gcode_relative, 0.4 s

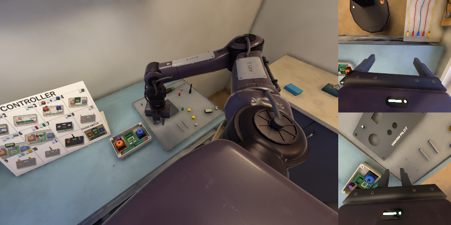R 412 -297 80, 0 0 -100, -79 -61 0, 30. L 337 278 232, 0 0 -100, 24 97 0, 110. Base. Head -46 52. Camera 108 -55 649, 43 -45 -78, -72 -70 0

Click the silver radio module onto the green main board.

T1 G91 G1 X-40.7 Y-98.9 Z-0.8 A0.3 B-0.1 C-28.0 S29.7
T2 G91 G1 X-0.1 Y-0.4 Z0.1
